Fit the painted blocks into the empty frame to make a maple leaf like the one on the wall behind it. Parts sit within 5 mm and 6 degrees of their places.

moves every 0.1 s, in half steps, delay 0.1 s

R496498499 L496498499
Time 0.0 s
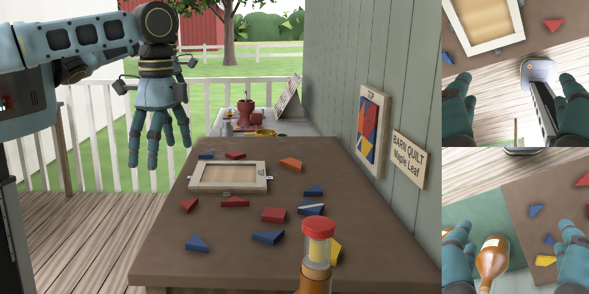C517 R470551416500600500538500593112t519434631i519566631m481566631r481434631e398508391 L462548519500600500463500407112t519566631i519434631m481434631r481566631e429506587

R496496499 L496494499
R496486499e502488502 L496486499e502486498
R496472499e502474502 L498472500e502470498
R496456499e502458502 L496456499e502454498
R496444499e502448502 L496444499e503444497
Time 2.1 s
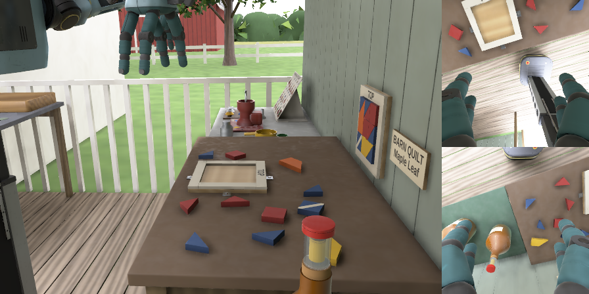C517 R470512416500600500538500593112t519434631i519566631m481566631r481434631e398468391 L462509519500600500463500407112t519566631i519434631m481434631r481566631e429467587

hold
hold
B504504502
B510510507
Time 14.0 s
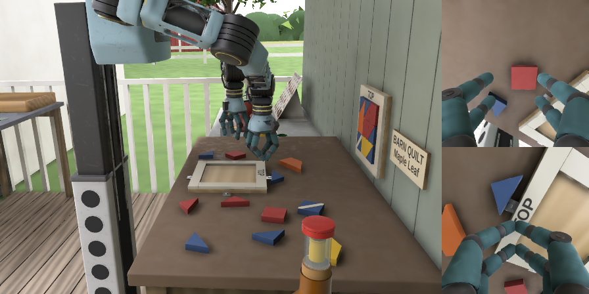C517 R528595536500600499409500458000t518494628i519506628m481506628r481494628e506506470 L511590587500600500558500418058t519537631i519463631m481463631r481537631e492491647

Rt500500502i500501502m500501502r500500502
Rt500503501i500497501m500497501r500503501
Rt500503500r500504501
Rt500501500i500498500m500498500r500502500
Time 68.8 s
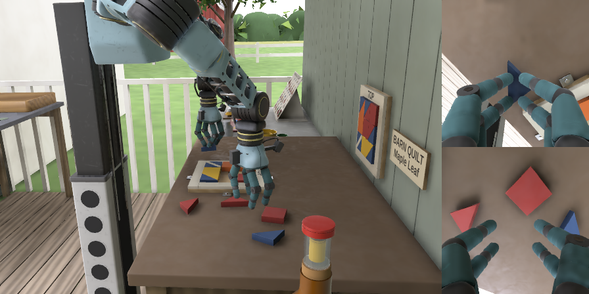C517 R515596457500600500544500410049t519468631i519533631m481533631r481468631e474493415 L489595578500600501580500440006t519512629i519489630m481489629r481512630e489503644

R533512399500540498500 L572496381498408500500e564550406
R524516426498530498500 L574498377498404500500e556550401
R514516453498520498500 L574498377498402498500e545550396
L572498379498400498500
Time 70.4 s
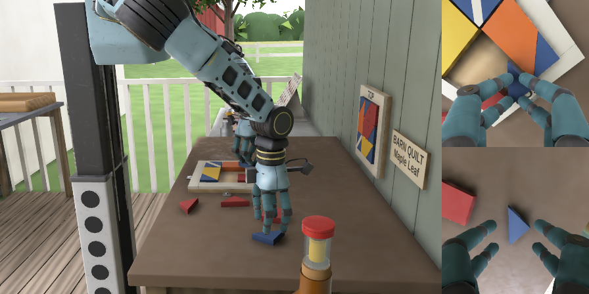C517 R523599436500600500516500401049t519468631i519533631m481533631r481468631e470493413 L519597530500600500577500564006t519512629i519489630m481489629r481512630e505522603

hold
R498498504 L498498504
R499498506 L501498506
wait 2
L498500502
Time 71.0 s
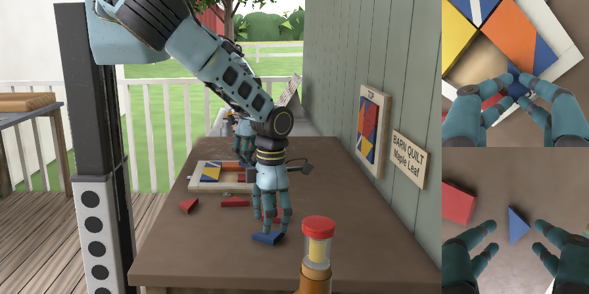C517 R523599437500600500516500401049t519468631i519533631m481533631r481468631e470493413 L519596531500600500577500564006t519512629i519489630m481489629r481512630e505522604

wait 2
R498500502t500505500i500495500m500495500r500505500 L496500502
R498504502 L496502502
R496508500t500505500i500495500m500495500r500505500 L496506502500498500500
R496512500500502500500t500505500i500494500m500494500r500506500 L498508502
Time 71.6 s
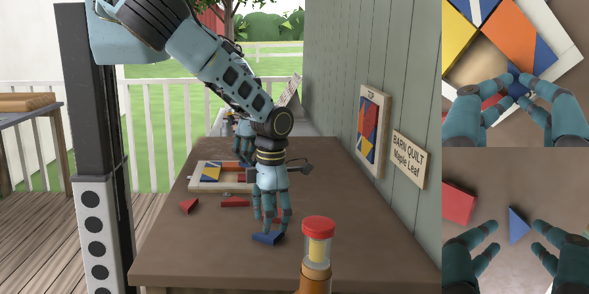C517 R523599437500600500516500401042t519471631i519530631m481530631r481470631e471493413 L519597531500600500577500564006t519512629i519489630m481489629r481512630e505522604

R496514500t500502500i500497500m500497500r500503500 L498510502
R498514502t500504499i500493498m500493498r500507498 L498512502
R498512502t500502499i500497499m500497499r500503499 L498512502
R498512502t500506499i500492498m500492498r500508498 L498512502
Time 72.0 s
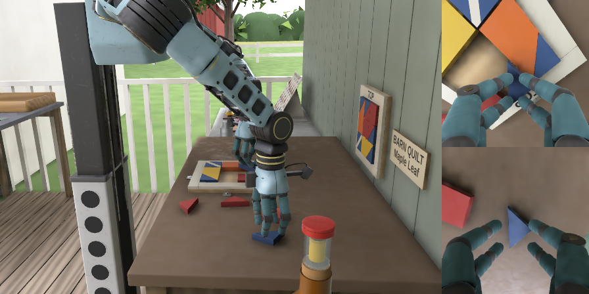C517 R523602436500600500516500401033t519475631i519525631m481525631r481475631e471494413 L519598531500600500577500564006t519512629i519489630m481489629r481512630e505523603

R498512502t500500501i500499500m500499500r500501500 L498512502
R498514502t500504500i500494499m500494499r500506499 L500510502
R498512502t500498500i500503501m500503501r500497501 L500508504
Rt500499500 L502506504
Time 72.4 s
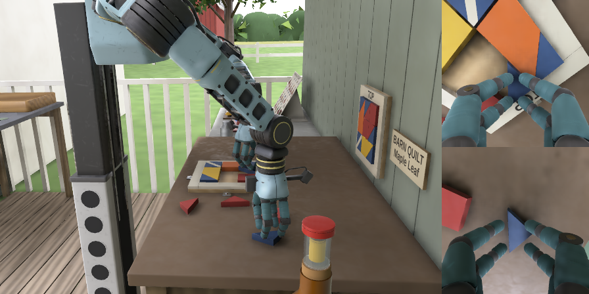C517 R523604436500600500516500401025t519478631i519520630m481520630r481480630e472495414 L519601531500600500577500564006t519512629i519489630m481489629r481512630e504524603

hold
hold
L498500502
hold
hold
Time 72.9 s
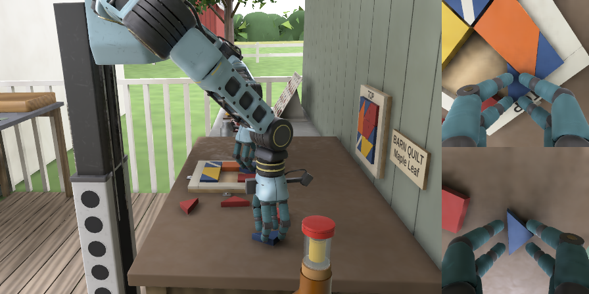C517 R523605436500600500516500401029t519477631i519523631m481523631r481478631e473496415 L519601531500600500577500564006t519512629i519489630m481489629r481512630e504524602

Rt500505500i500496500m500496500r500504500 Lt499495498i500511495r500489495
Lt499499500i500504498m500504498r500495498
Ri500495500m500495500r500504500 L498498502t499507501i500494500m500494500r500505500
Rt500505500i500496500m500496500r500504500 L498496502t499511502i500488501m500488502r500511501
Ri500496500m500496500r500504500 L498486502t500511502i500487502m500487502r500512501
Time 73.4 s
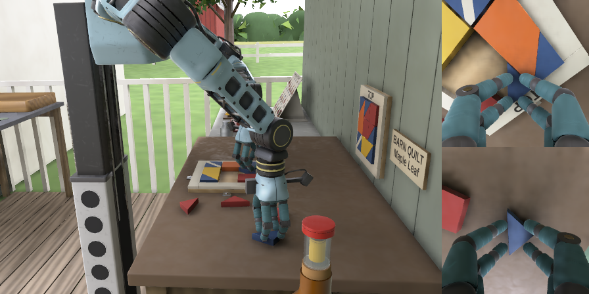C517 R523605436500600500516500401020t519482631i519518631m481519631r481481631e473496415 L519601531500600500577500564011t518515630i519488629m481487629r481513630e504524602

Rt500505500i500496500m500496500r500504500 L498478504t500509501i500492501m500492501r500508501
Rt500500501i500496500m500496500r500504500 L497470516500506500500t500503501
Rt500499500i500501500m500501500r500504500 L497470532500514500500t501500500m500499500
Rt500503499i500497499m500496499r500503499 L497472558500526500500t500498500
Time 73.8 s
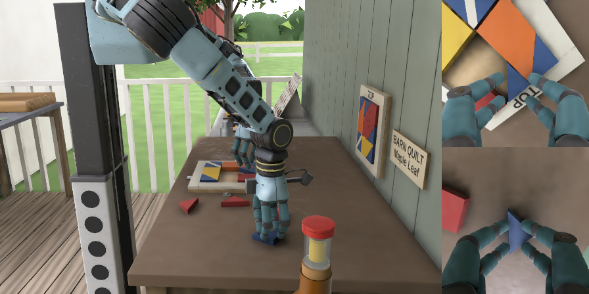C517 R523605436500600500516500401014t519485631i519515631m481516631r481484631e473496415 L519598531500600500577500564031t518525631i519478631m481477631r481522631e505523604

Rt500507497i500492497m500492497r500507497 L499474584500534500500
Rr500507497 L499470606500544502500e492452595
Rr500507497 L498462619500550502500
Rt500503499i500494498m500493498r500505498 L497458627500554502500
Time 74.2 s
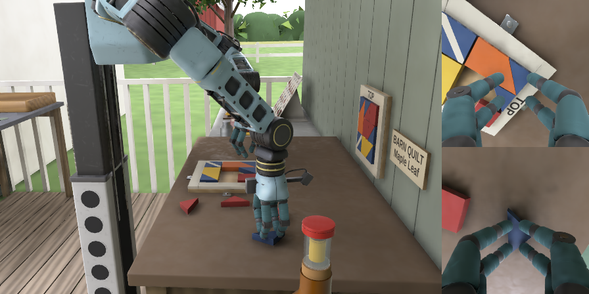C517 R523605436500600500515500401006t519489629i519512630m481513630r481489629e473496415 L519593546500600500589500546029t518523631i519477631m481477631r481523631e504518616

Rt500504499i500492497m500492497r500506498 L497456629500554500500
R498498500i500491497m500491497r500507498 L495456631502554500500
R498492500t500505498i500490496m500490496r500508497 L497456629502554500500
R498476500t500506497i500489495m500488495r500510496 L496458619502550502500
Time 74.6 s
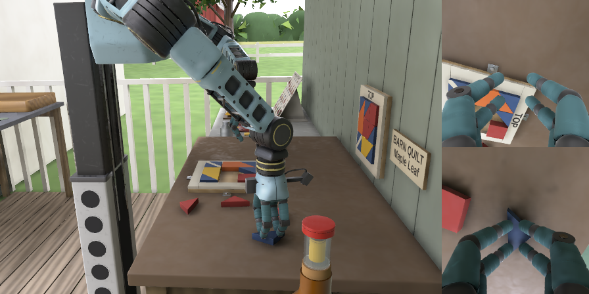C517 R523605436500600500515500401006t519489630i519512630m481512630r481489630e473495415 L519586567501600499599500517029t518523631i519477631m481477631r481523631e498507634

R496458504t500508497i500488495m500487495r500512495 L497462605502544502500
R492448519500506500500 L497470581502534500500
R485448537500514500500 L497480558502526500500
R478460568500526500500 L497488534
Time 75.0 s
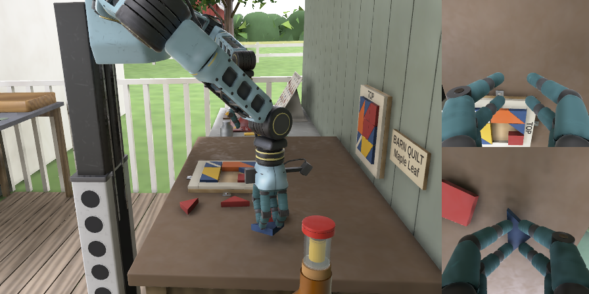C517 R522598438500600500514500401006t519489630i519512630m481512630r481489630e470493413 L519580584500600500600500492029t518523631i519477631m481477631r481523631e488498647

R472476597500536500500e517496507
R464488623500546500500
R460494640500552502500 L500500502500500500500
R454498646500556502500
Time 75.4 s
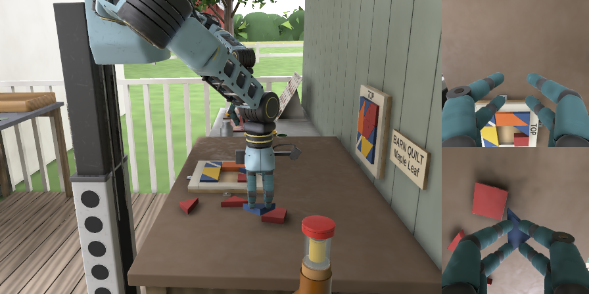C517 R518594454501600499493499400006t519489630i519512630m481512630r481489630e472492413 L519579586500600500599500488029t518523631i519477631m481477631r481523631e485496650

R453498651502558500500
R453500651502558500500
R453500651502560500500e564546565
R453500651502558500500e565550577
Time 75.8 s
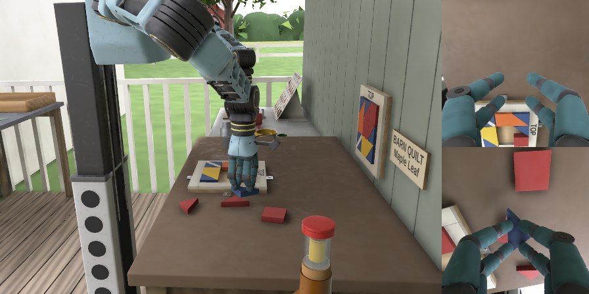C517 R510594479500600499461499408006t519489630i519512630m481512630r481489630e480498420 L519579587500600500599500488029t518523631i519477631m481477631r481523631e485496650

R455498650502558500500 L498500500
R458498640502554500500
R460500624500548500500
R468506595500538500500
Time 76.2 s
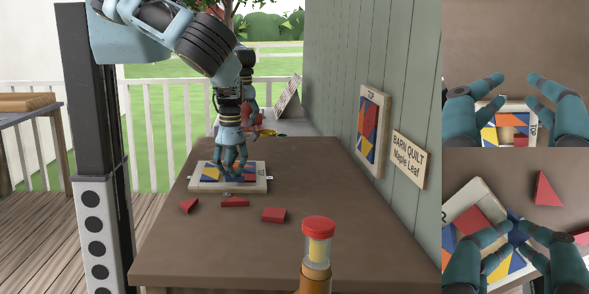C517 R503594503500600500434499425006t519489630i519512630m481512630r481489630e491506433 L519579587500600500599500488029t518523631i519477631m481477631r481523631e485496650

R476512566502528500500
R485512537
hold
hold
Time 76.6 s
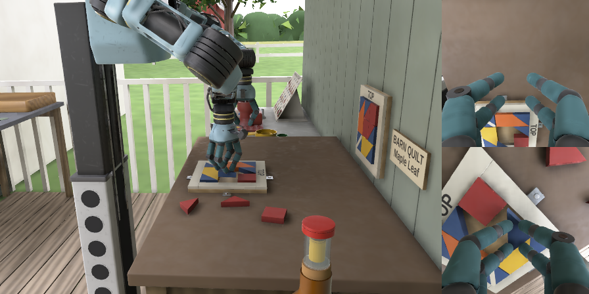C517 R500596514500600500424499436006t519489630i519512630m481512630r481489630e494513443 L519579587500600500599500488029t518523631i519477631m481477631r481523631e485496650

hold
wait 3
R499500494 L498498496
hold
hold
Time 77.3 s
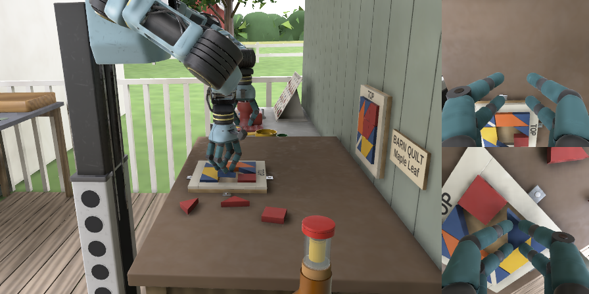C517 R500596515500600500423500436006t519489630i519512630m481512630r481489630e494514444 L519579587500600500599500488029t518523631i519477631m481477631r481523631e485496650

hold
R498500498
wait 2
R498500498
R500504498
R502506498500498498500
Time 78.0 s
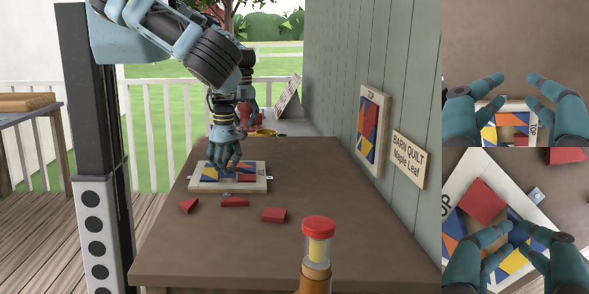C517 R500596514500600500423500436006t519489630i519512630m481512630r481489630e493514443 L519579586500600500599500488029t518523631i519477631m481477631r481523631e486496649

R500510498
R500512498
R498512498
R498512498
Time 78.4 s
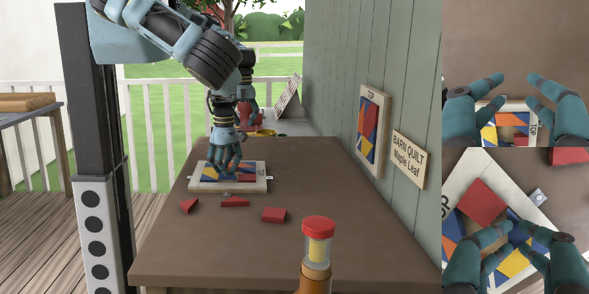C517 R500598514500600500424500435006t519489630i519512630m481512630r481489630e493514444 L519579586500600500599500488029t518523631i519477631m481477631r481523631e486496649

R498512498
R498512498
R496510496
R496508496
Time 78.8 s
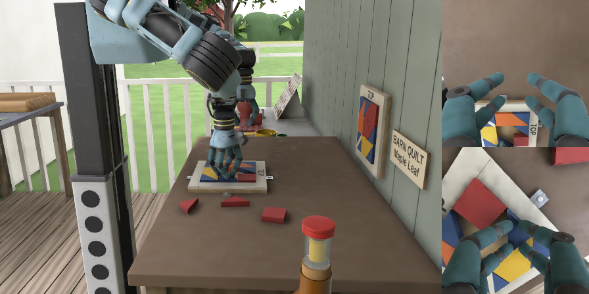C517 R500600514500600500424500435006t519489630i519512630m481512630r481489630e493515444 L519579586500600500599500488029t518523631i519477631m481477631r481523631e486496649

R496506496
hold
R498502496
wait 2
Rt500507497i500489495m500489495r500511495
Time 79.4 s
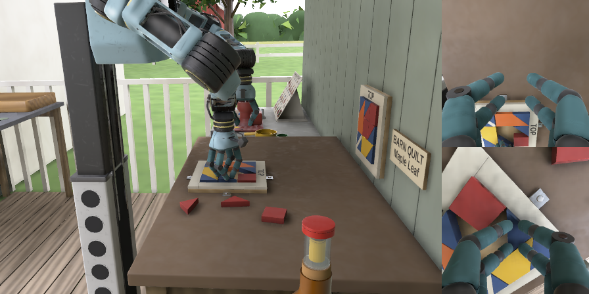C517 R500601514500600500424501435006t519489630i519511630m481512630r481489630e493516444 L519579587500600500599500488029t518523631i519477631m481477631r481523631e486496649

Rt500500499i500497498m500497498r500503498
R498500496t500492500i500507500m500507500r500493500
Rt500489501i500512501m500511501r500489501
Rt500489502i500512502m500513502r500489502
Rt500494501m500512502r500493501
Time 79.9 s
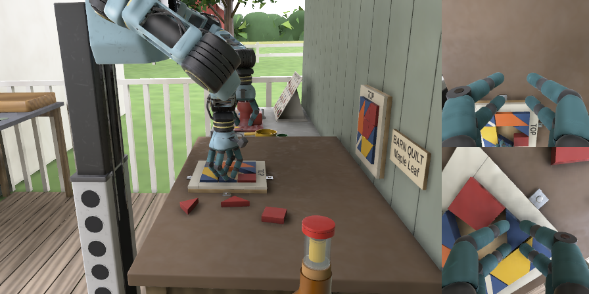C517 R500601514500600500424500435017t519483630i519516630m481515630r481484630e493516444 L519579586500600500599500488029t518523631i519477631m481477631r481523631e486496649

Rm500510501
Ri500501500m500508501
hold
R498500498500500500500m500503501
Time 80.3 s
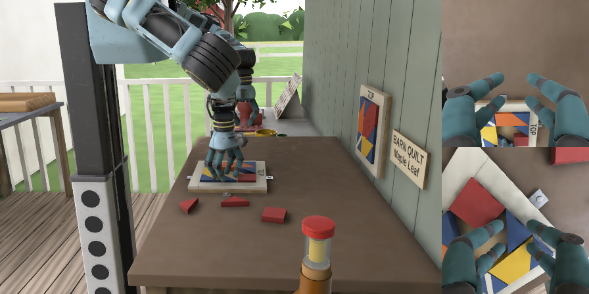C517 R500601514500600500424500435030t519477631i519523631m481525631r481477631e493516444 L519579586500600500599500488029t518523631i519477631m481477631r481523631e486496649

R498494498m500502501
R498484498m500501501
R499474492500494500500
R500470480500484500500m500497500
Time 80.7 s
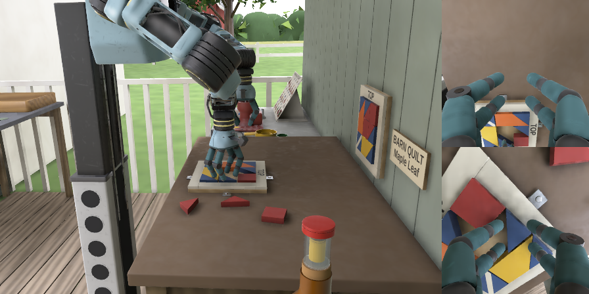C517 R500600514500600500424500435030t519477631i519523631m481526632r481477631e493515444 L519579586500600500599500488029t518523631i519477631m481477631r481523631e486496649

R505474459500470500500
R511484437500450500500
R515492412500434500500e487446443
R517498396500420500500
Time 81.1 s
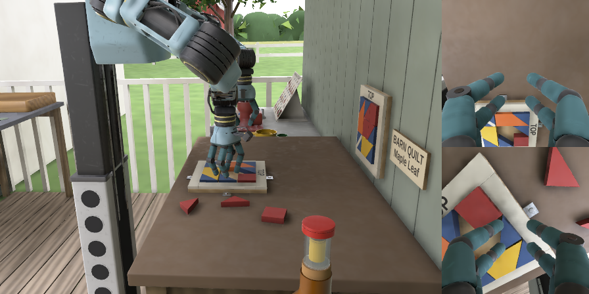C517 R501596507500600500438500422030t519477631i519523631m481524632r481477631e492511439 L519579586500600500599500488029t518523631i519477631m481477631r481523631e486496649

R517500390500414500500
R517506394498418500500
R514512410498428500500
R510516431498446500500
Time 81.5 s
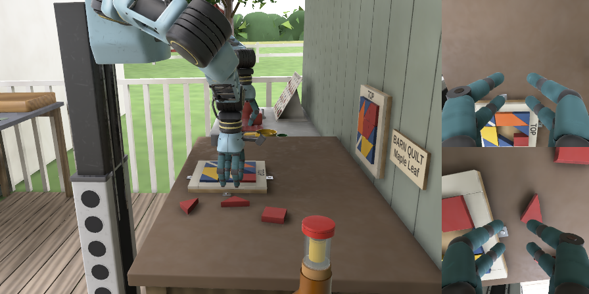C517 R504596489500600500480500402030t519477631i519523631m481524632r481477631e488501428 L519579586500600500599500488029t518523631i519477631m481477631r481523631e486496649

R506516455500464500500
R504512476500480500500
R499506490
hold
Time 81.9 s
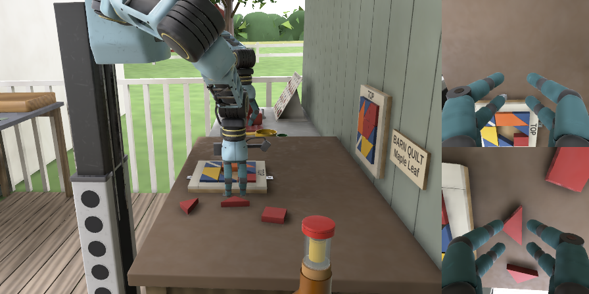C517 R506599482500600500501500400030t519477631i519523631m481524632r481477631e485498424 L519579586500600500599500488029t518523631i519477631m481477631r481523631e486496649

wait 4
R498500502
hold
hold
hold
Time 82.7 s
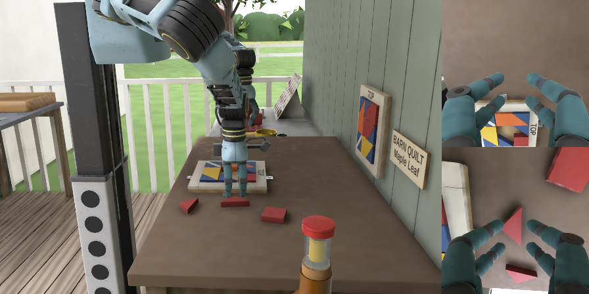C517 R506599482500600500502500400030t519477631i519523631m481524632r481477631e485498424 L519579586500600500599500488029t518523631i519477631m481477631r481523631e486496649

R496510500
R496520500500502500500
R496526500
R498526500
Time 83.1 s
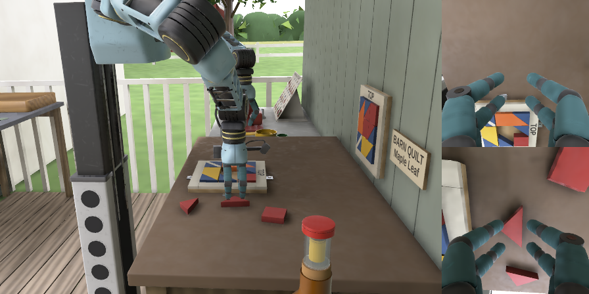C517 R506601482500600500501500400030t519477631i519523631m481524632r481477631e485499424 L519579586500600500599500488029t518523631i519477631m481477631r481523631e486496649

R498522498
R498516498
R498510500
R498504500
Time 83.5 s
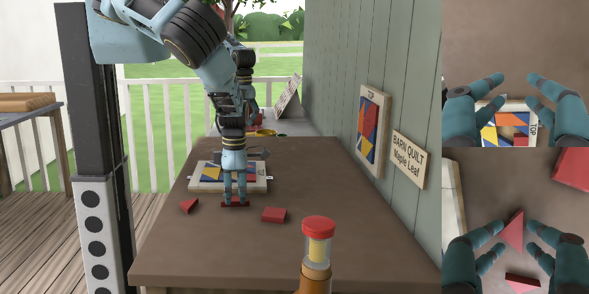C517 R506605482500600500501500400030t519477631i519523631m481524632r481477631e486501426 L519579586500600500599500488029t518523631i519477631m481477631r481523631e486496649

hold
hold
Rt500505500i500495500m500494499r500505500
hold
Rt500505500i500495500m500494500r500505500
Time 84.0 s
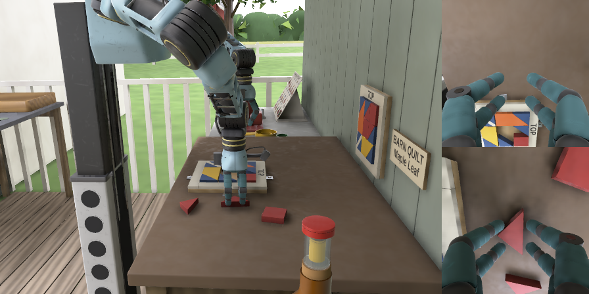C517 R506605482500600500501500400025t519479631i519521631m481521631r481479631e486502426 L519579586500600500599500488029t518523631i519477631m481477631r481523631e486496649

Rt500505500i500495500m500495500r500505500
Rt500505500i500495500m500495500r500505500
Rt500505500i500495500m500495500r500505500
Rt500500499i500501500m500499500r500505500
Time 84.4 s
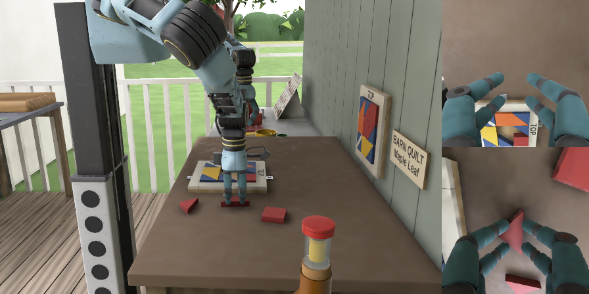C517 R506605482500600500501500400015t519485631i519516631m481516631r481484631e486502426 L519579586500600500599500488029t518523631i519477631m481477631r481523631e486496649

Rt500504498i500494498m500494498r500505498
Rt500505498i500491496m500491496r500507497
Ri500491497
Rt500504499r500506498
Ri500494498m500494498r500506497
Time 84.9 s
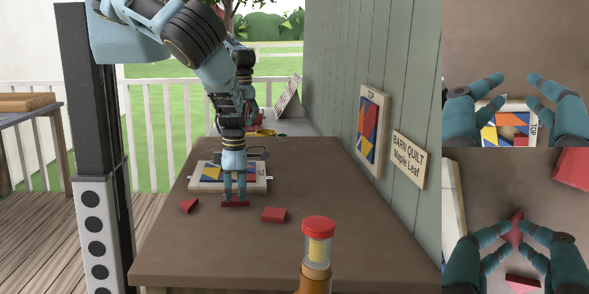C517 R506605482500600500501500400007t519488630i519511629m481511629r481488630e486502426 L519579586500600500599500488029t518523631i519477631m481477631r481523631e486496649

Rt500505498i500493498m500493498r500508497
Rt500506498i500492497m500492497r500509496
Rt500507497i500491496m500491496r500511495
R498500498i500489496m500489496r500512495
R498494498t499508497i500488495m500488495r500513494
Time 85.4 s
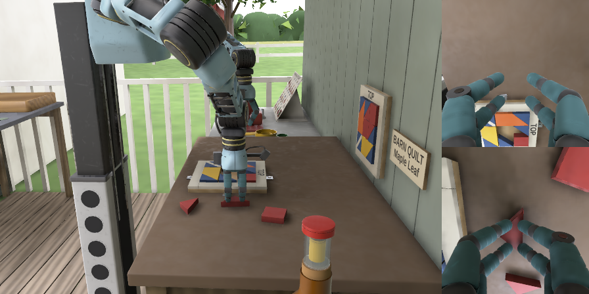C517 R506605482500600500501500400006t519489630i519511629m481511629r481488630e486502426 L519579586500600500599500488029t518523631i519477631m481477631r481523631e486496649

R498478498
R498460502500502500500t499506498i500490496m500490496r500511496
R497448516500510500500t499504498i500493497m500493497r500508496e506476496
R497448534500522500500
